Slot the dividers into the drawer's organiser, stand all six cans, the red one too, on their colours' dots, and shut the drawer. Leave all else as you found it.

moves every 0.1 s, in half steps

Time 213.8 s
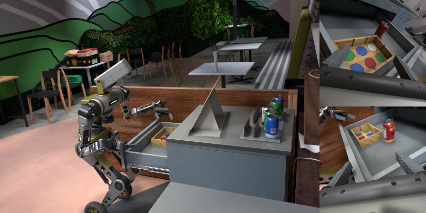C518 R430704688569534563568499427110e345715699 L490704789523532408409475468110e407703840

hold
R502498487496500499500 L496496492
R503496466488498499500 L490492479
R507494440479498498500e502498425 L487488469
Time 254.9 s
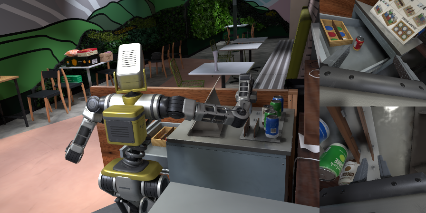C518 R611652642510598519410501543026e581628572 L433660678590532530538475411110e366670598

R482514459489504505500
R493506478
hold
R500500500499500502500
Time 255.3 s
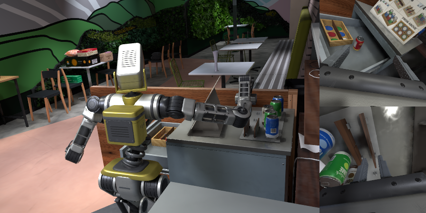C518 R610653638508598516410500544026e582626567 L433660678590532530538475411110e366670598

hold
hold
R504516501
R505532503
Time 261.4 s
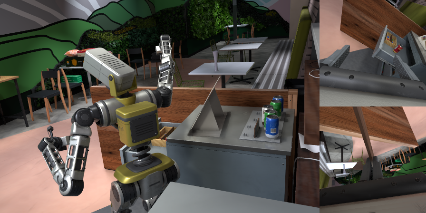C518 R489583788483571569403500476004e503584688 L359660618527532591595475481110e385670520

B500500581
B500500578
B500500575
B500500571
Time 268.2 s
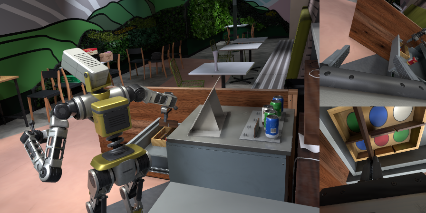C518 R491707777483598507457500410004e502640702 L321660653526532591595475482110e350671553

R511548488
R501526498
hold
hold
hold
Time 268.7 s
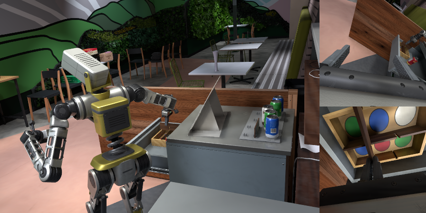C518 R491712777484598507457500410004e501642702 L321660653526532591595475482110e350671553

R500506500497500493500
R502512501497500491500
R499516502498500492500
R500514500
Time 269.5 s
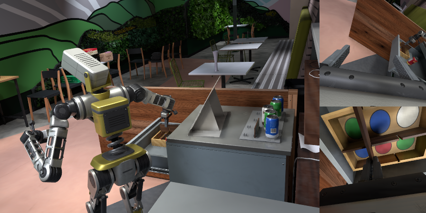C518 R491715777488599506457500410004e498644703 L321660653526532591595475482110e350671553

R503522499
R501534498
R500540500
R500540500
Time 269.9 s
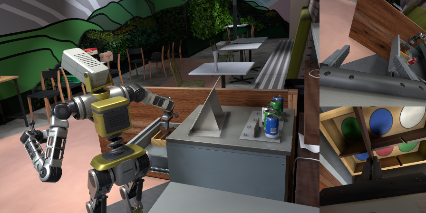C518 R491722777485599507457500410004e496646704 L321660653526532591595475482110e350671553

R500534500
R501524498
hold
R500504500
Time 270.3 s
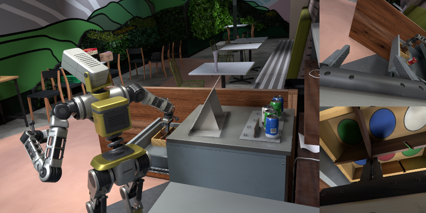C518 R491727777485599508457500410004e492648705 L321660653526532591595475482110e350671553

hold
hold
R500502500500500500522
hold
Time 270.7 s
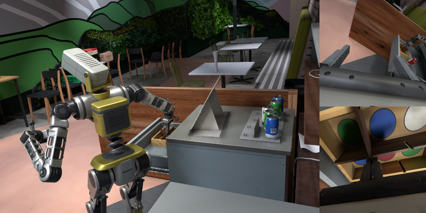C518 R491727777485599508457500410009e492648705 L321660653526532591595475482110e350671553

hold
hold
R500496500
R500480500
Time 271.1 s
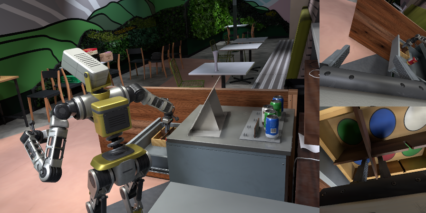C518 R491727777485599507457500410026e492648705 L321660653526532591595475482110e350671553

R499458502500502500500
R493430507502504501500
R483412515502508504500
R469404528504516505500
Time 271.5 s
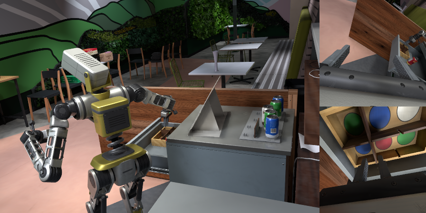C518 R489711779484598510453501412026e499644703 L321660653526532591595475482110e350671553

R456408538504524508500
R450410543504526508500
R450410546504528508500
R453408545506528509500
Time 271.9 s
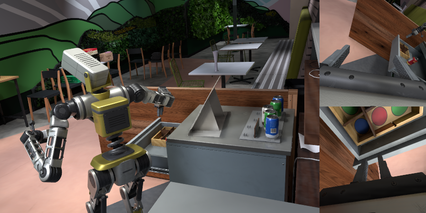C518 R479692788481597517436501423026e498639707 L321660653526532591595475482110e350671553

R455406542506528509500
R458404542507528507500
R461402541507526507500
R467402538507526507500
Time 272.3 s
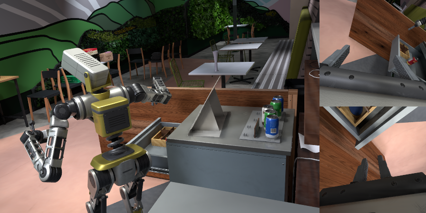C518 R470671797480595526422501437026e493635713 L321660653526532591595475482110e350671553

R471400536508526506500
R471398533508526506500
R470396530507524504500
R468398529507522504500
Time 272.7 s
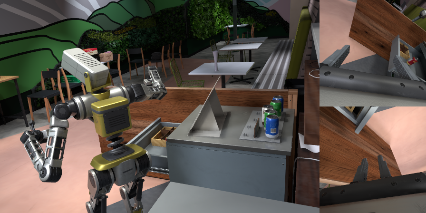C518 R464649804482592534412501453026e486628719 L321660653526532591595475482110e350671553

R465398527507522504500
R463400526509526504500
R461400527511530502500
R459400528511532502500
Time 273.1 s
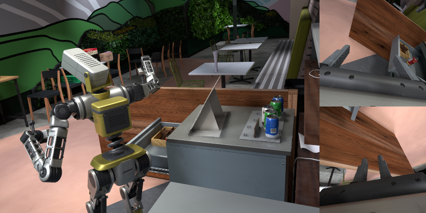C518 R456627810488589543404501472026e476618726 L321660653526532591595475482110e350671553

R459400526511530502500
R458404523511528502500
R461412522511524502500
R470432516509518501500
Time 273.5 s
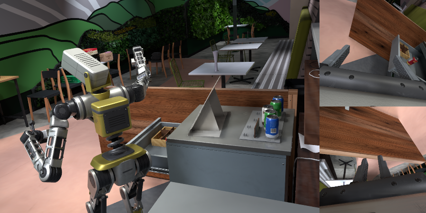C518 R447607815496586551400500491026e463603729 L321660653526532591595475482110e350671553

R481454511506512499500
R491478506503508499500
hold
hold
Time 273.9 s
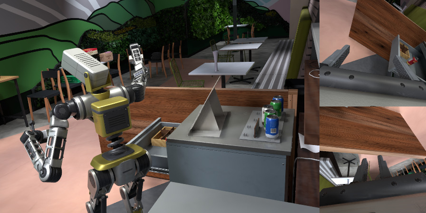C518 R446603816498585552400501496026e458597729 L321660653526532591595475482110e350671553

hold
hold
B496500498
B485500493
B473500487
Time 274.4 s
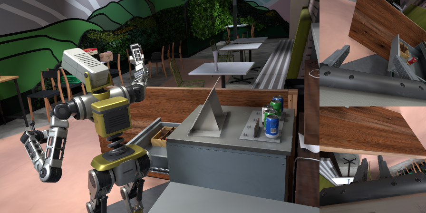C518 R448604814499585552400501496026e460598726 L322660652527533591595475481110e351671551

B471500486
B481500491
B494500495
B501500491
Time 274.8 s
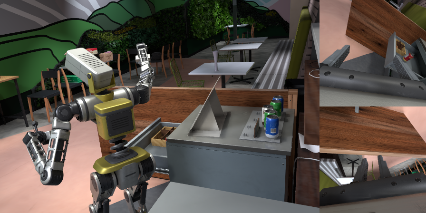C518 R460603805500585553400501499026e469598718 L329660647530532590594475478110e354671546

B502500481
B500500471
R503498499 B500500461
R503500499 L502500501 B500500453
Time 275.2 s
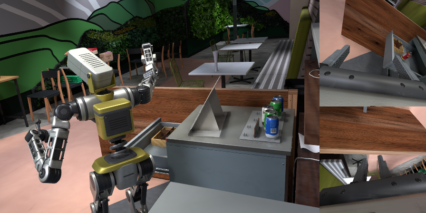C518 R475603802504585552400501507026e477598714 L332660655537532587592475471110e349671552

B500500445
R503500499 B499500438
B500500432
R501500498 L500500500 B500500427
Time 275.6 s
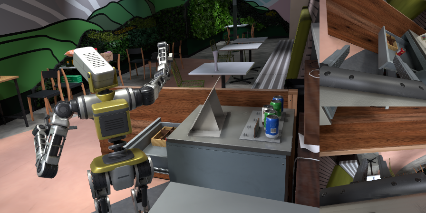C518 R510603789514585551403501525026e496598702 L343660670552532579585475455110e341671566

B500500423
B500500420
R501498498 B500500418
L500500500 B500500418
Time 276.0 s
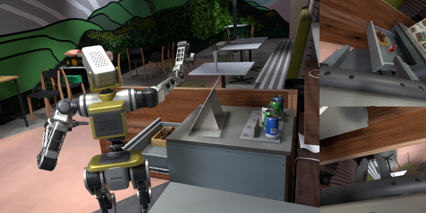C518 R551603763525585546412501547026e517598682 L360660687569532565572475436110e334671586

B500500419
R500500500 B500500420
B500500423
B500500428
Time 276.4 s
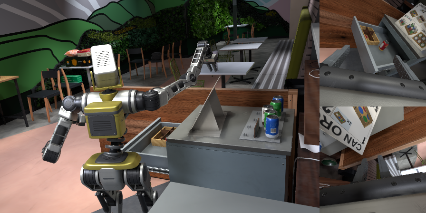C518 R585603727535585539425501567026e533598657 L382660699582532547555475420110e332671607

B500500433
R499500502 B500500439
B500500446
R499500502 B500500455
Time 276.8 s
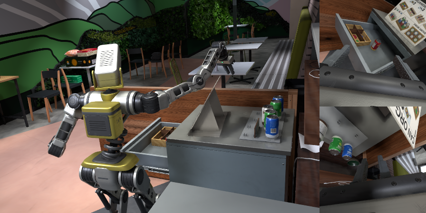C518 R605603695542585532439500579026e541598635 L400660704589533531540475412110e334671623

R499500502 B500500463
L497500501 B500500472
R499500502 B500500482
R498500503 L497500501 B500500492
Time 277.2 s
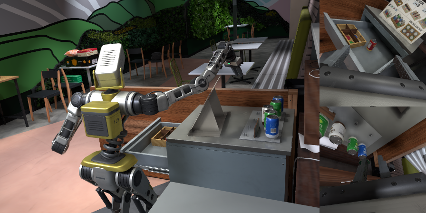C518 R612603679545585528446500584026e543598625 L408660706592532523532475409110e336671631

hold
hold
hold
hold
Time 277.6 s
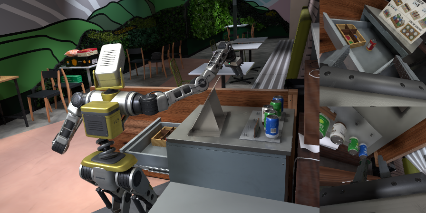C518 R612603679545585528446501584026e543598625 L408660706592532523531475408110e336671631

R504514486498496503500
R512530472494492508500
R519550453491486513500
R521564440489480517500
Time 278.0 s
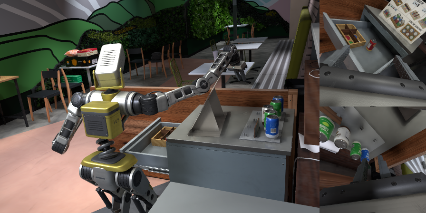C518 R614611672536589527440501580026e544599622 L408660706592532523531475408110e336671631

R524574432488478514500
R524576427489478512500
R526576426489478512500
R521576425491478511500
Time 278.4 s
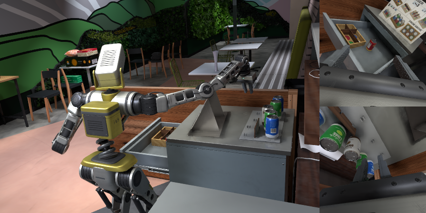C518 R620627656523594525428500569026e548604614 L408660706592532523531475408110e336671631

R516574422490478508500
R509570417490478508500
R502566415490478508500
R496564413490478508500
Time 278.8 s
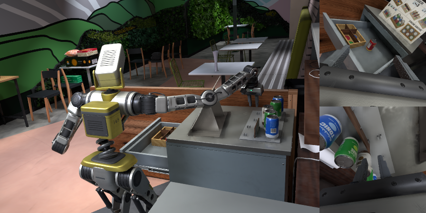C518 R621642638514597521417500556026e550612603 L408660706592532523531475408110e336671631

R490560414488480507500
R488552420489482505500
R489538437492486504500
R490524457495490504500
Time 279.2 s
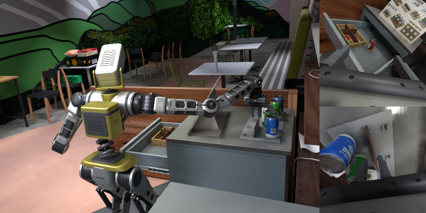C518 R619652623509598516411501545026e550620590 L408660706592532523531475408110e336671631

R494512479
hold
hold
R501516503
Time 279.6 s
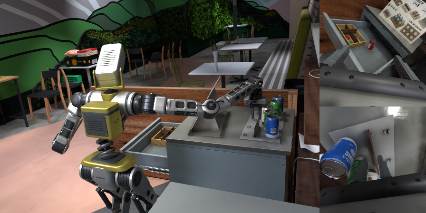C518 R619653622508598515410500544026e550620588 L408660706592532523531475408110e336671631

R501534506
R503548509502498501500
R503552509
R503546507
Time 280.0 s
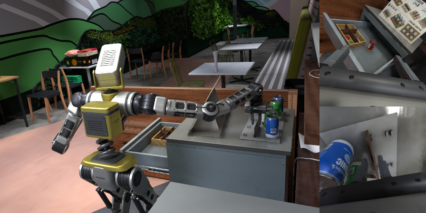C518 R619663623507598516410500543026e549624588 L408660706592532523531475408110e336671631

R504536505
R502518504
R501506503
hold
